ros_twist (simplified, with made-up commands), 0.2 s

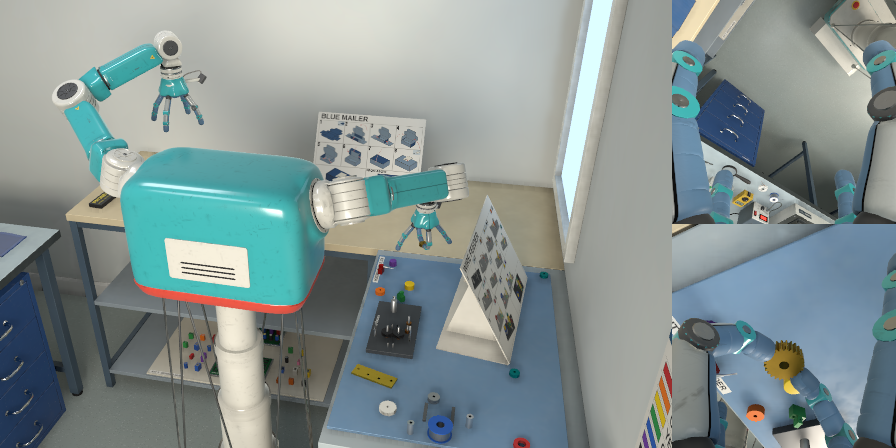R 520 -414 97, -1 0 -100, -90 -43 1, 20, tips 0 -17 111, 85 0 117, 0 16 111, -80 0 119. L 416 308 486, 0 0 -100, 0 -100 0, 126, tips 0 73 123, 73 0 123, 0 -73 123, -73 0 123. Base. Camera -1261 -555 1175, 85 20 -49, 23 -97 0

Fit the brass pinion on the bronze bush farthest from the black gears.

right_twist: {linear: {x: 0.003, y: 0.000, z: -0.001}, angular: {x: 0.00, y: 0.00, z: 0.00}}
right_gripper: {position: 0.005}
right_thumb: {thumb_x: 0.000, thumb_y: 0.000, thumb_z: 0.000}
right_index: {index_x: 0.000, index_y: 0.000, index_z: 0.000}
right_middle: {middle_x: 0.000, middle_y: 0.000, middle_z: 0.000}
right_ring: {ring_x: 0.000, ring_y: 0.000, ring_z: 0.000}
left_twist: {linear: {x: 0.004, y: 0.000, z: -0.001}, angular: {x: 0.00, y: 0.00, z: 0.00}}
left_gripper: {position: 0.126}
left_thumb: {thumb_x: 0.000, thumb_y: 0.000, thumb_z: 0.000}
left_index: {index_x: 0.000, index_y: 0.000, index_z: 0.000}
left_middle: {middle_x: 0.000, middle_y: 0.000, middle_z: 0.000}
left_ring: {ring_x: 0.000, ring_y: 0.000, ring_z: 0.000}
cmd_vel: {linear: {x: -0.073, y: -0.001}, angular: {z: 0.01}}
